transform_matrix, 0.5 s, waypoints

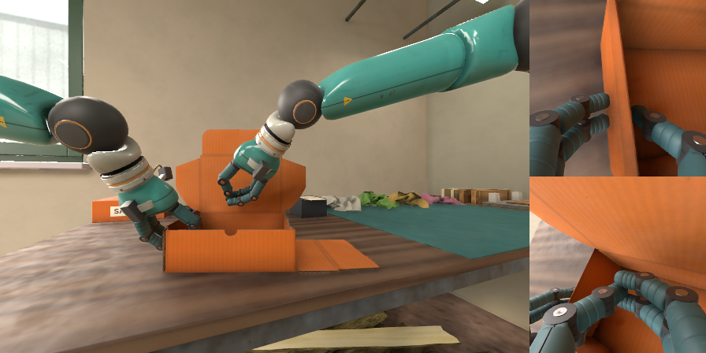R 575 78 120, 49 57 -66, 44 -81 -38, 0, tips 0 1 143, 12 5 144, -12 5 144. L 535 167 37, 54 -23 -81, -13 -97 18, 18, tips 0 20 145, 12 -15 145, -12 -14 145. Base. Head 0 0. Camera 183 0 163, 100 0 0, 0 -100 0
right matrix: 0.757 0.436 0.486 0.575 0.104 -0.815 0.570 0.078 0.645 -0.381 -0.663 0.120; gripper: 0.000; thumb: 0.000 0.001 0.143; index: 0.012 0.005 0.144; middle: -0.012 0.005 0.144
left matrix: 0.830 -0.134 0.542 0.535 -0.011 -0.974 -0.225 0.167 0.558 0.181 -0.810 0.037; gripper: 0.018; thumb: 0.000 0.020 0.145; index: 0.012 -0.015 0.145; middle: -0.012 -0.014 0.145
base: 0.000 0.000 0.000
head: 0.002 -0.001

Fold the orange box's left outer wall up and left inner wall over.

right matrix: 0.800 0.542 0.255 0.581 0.201 -0.644 0.738 0.156 0.565 -0.540 -0.625 0.120; thumb: 0.000 0.005 0.140; index: 0.012 0.002 0.143; middle: -0.012 0.002 0.143
left matrix: 0.832 -0.135 0.538 0.536 -0.010 -0.973 -0.229 0.168 0.554 0.185 -0.811 0.035; gripper: 0.002; thumb: 0.000 0.012 0.143; index: 0.012 -0.012 0.144; middle: -0.012 -0.012 0.145
